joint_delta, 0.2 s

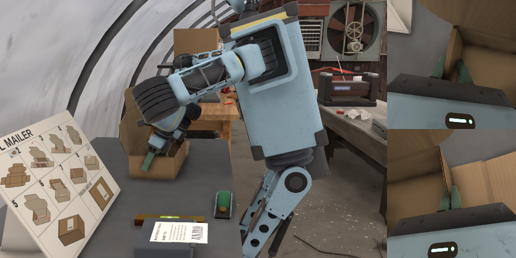R joints 100 13 -126 117 33 -76 122, 403 -49 29, 55 2 -83, 3 -100 0, 2. L joints 87 43 -107 126 34 -83 95, 399 187 44, 43 11 -89, 3 -99 -10, 31. Torso joints 477. Base. Camera 46 1244 446, 17 -96 -24, -98 -17 0

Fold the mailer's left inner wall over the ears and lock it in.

R491496491493480500507499 L499508495495498503490470 T499 B500500500
